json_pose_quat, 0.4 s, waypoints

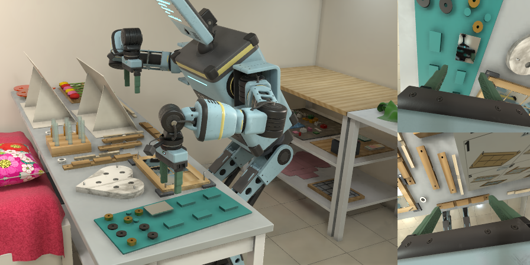R 397 -170 213, 0 0 -100, 0 -100 0, 110. L 522 500 87, 0 0 -100, 10 -100 0, 72. Base. Camera 1070 1692 727, -44 -83 -34, -89 46 3
{"right": {"position": [0.397, -0.170, 0.213], "rotation": [0.000, 1.000, 0.000, 0.000], "gripper": 0.110}, "left": {"position": [0.522, 0.500, 0.087], "rotation": [0.000, -0.999, -0.049, -0.001], "gripper": 0.072}, "base": [0.000, 0.000, 0.000]}

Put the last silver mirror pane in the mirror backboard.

{"left": {"position": [0.563, 0.503, 0.039], "rotation": [0.000, -0.999, -0.052, -0.001]}}
